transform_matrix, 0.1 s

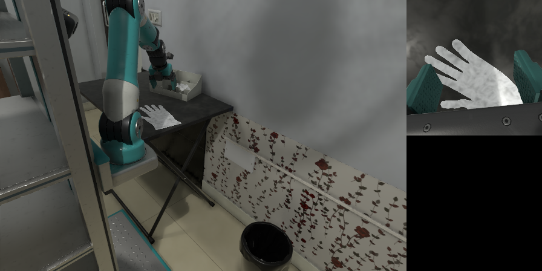R 584 188 863, 30 15 -94, 59 -80 6, 88. Camera -41 -744 1251, 60 62 -51, 74 -67 5
matrix: 0.748 0.594 0.296 0.584 0.576 -0.803 0.154 0.188 0.329 0.055 -0.943 0.863; gripper: 0.088

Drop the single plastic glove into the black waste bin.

matrix: 0.840 0.454 0.297 0.563 0.439 -0.890 0.119 0.172 0.318 0.030 -0.947 0.857
